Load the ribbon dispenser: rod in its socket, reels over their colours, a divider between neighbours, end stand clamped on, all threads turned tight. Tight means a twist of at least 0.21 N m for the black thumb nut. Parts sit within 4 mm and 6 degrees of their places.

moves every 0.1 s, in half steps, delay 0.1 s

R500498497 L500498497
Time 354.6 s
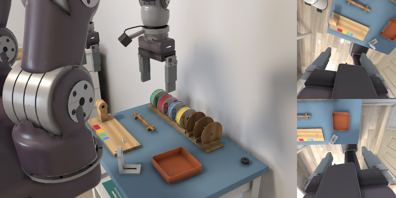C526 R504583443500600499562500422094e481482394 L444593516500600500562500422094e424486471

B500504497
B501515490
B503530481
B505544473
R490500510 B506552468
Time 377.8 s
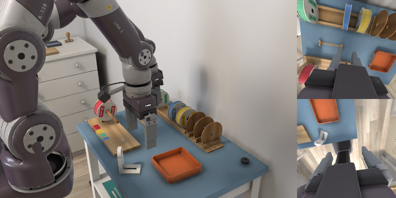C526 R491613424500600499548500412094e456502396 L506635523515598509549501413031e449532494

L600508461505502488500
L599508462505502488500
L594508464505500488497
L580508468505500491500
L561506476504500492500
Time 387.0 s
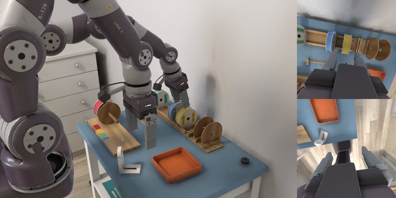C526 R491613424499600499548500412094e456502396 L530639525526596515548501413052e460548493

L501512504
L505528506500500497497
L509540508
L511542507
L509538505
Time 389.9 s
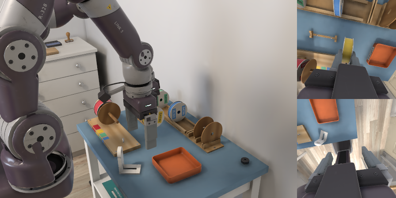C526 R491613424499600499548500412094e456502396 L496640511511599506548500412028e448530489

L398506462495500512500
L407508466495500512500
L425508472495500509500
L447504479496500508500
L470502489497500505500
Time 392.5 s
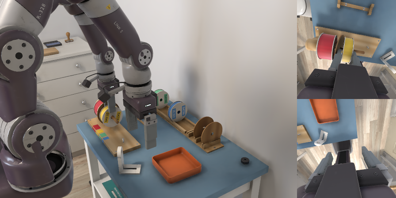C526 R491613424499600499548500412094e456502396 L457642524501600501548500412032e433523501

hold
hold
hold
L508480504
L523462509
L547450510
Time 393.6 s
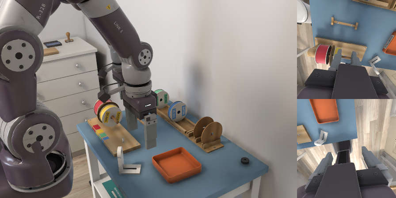C526 R491613424500600499548500412094e456502396 L477632523505600503548501412032e438522495

L609508459507500486500
L610508461507500486500
L610510461506500485500
L610510461506500485500
L610508461506500485500
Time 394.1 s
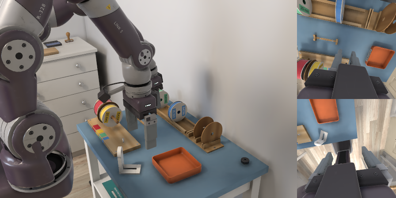C526 R491613424500600499548500412094e456502396 L505635514514599509549501413029e451530488

L610508461507502486500
L609510459507500486500
L606508462507500486500
L590506467505500488500
L568506475504502489500
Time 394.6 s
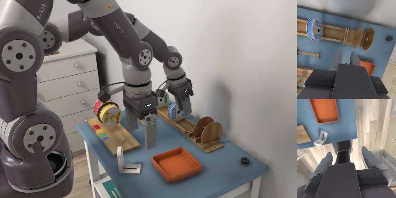C526 R492613424500600499548500412094e456502396 L537637503525596515549501413029e465548480

L538502487
hold
L500498500
hold
hold
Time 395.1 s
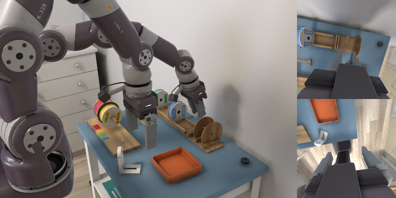C526 R491613424500600499548500412094e456502396 L543638501529594516548500412029e467551479

hold
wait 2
L503512503
L507526505500498500496
L511538507
L511542507
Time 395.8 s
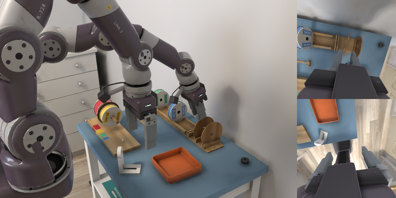C526 R491613424500600500548500412094e456502396 L544641501528594516549500413025e467554479

L511540507
L509530505
L503516503
hold
L497498500
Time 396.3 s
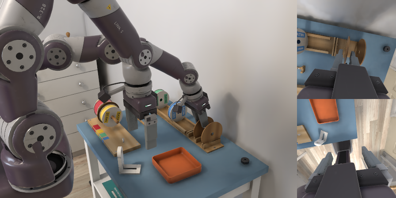C526 R492613424499600499548500412094e456502396 L547650503528595516549501413025e470565480

L499498498500500500475
hold
hold
hold
hold
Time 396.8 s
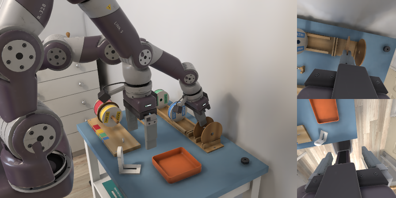C526 R492613424499600499548500412094e456502396 L547650503528595516549501413003e470565480

hold
L493480498
L484462493
L461448481497500505500
L435450468493500511500
L412458466491500518500
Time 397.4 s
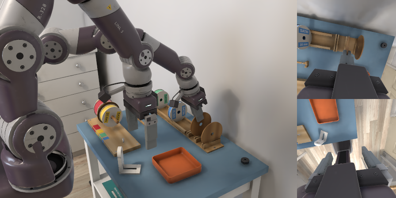C526 R492613424499600499548500412094e456502396 L542642500527595515549500413003e468556479

L399474475490500519500
L392488495491500518500
L391498515493500514500
L391502528493500511500
R497498500 L391502531495500509500
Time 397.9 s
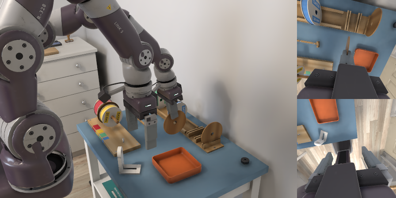C526 R492613424499600500548500412094e456502396 L517638498516598509548500413003e458537479

L392502530495500509500
L390504526495498509500
L389506522496500511500
L391506515496500511500
L394506504496500511500
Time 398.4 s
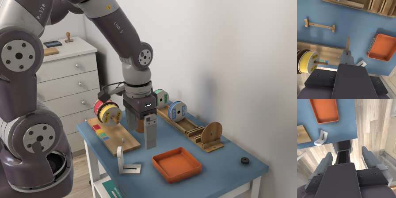C526 R491613424499600499548500412094e456502396 L489640504508600504548500412003e447527486

L398508496495500512500
L417508494495500509500
L441504494496500508500
L468502496
hold
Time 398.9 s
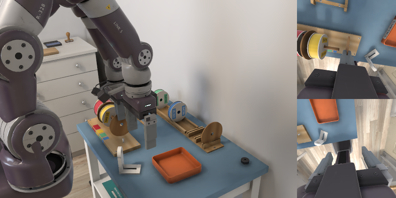C526 R491613424499600499548500412094e456502396 L468641504501600501548500412003e439522488

hold
hold
hold
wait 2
L492498512
L485498526
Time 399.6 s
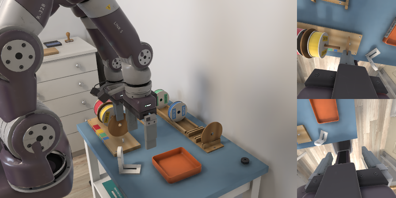C526 R491613424499600499548500412094e456502396 L468642504501600501548500412003e439522489

L483498527
L487500521
L487498521
L483498527
L476498540
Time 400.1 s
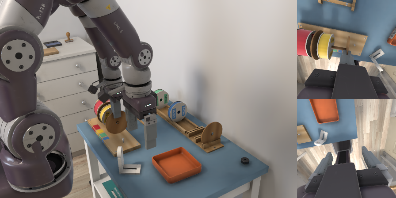C526 R491613424499600499548500412094e456502396 L465642510501600500548500412003e437522492

L470498551
L471498547
L480498535500498500510
L488498517
hold
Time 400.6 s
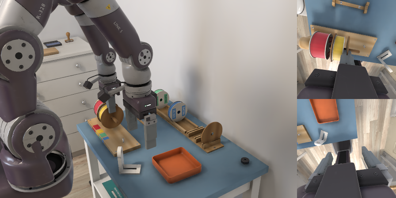C526 R491613424499600499548500412094e456502396 L459642520501600500549499413011e433523499

hold
hold
hold
hold
L508484504
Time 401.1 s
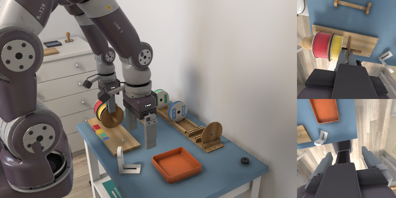C526 R491613424499600499548500412094e456502396 L458642521501600500549500413013e433523499

L519468510
L532450520502500499500
L544446531503500497508
L556466552505500493500
L565494569505500488507
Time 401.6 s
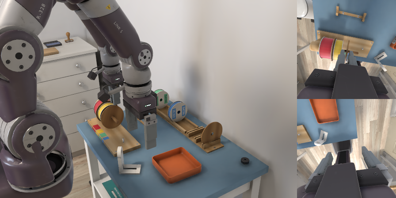C526 R491613424500600499548500412094e456502396 L466632527502600502549500413021e433521499

L565512579507500486500
L565514581509500485508
L566512580510500484500
L565512579510500484507
L565514579510500484500
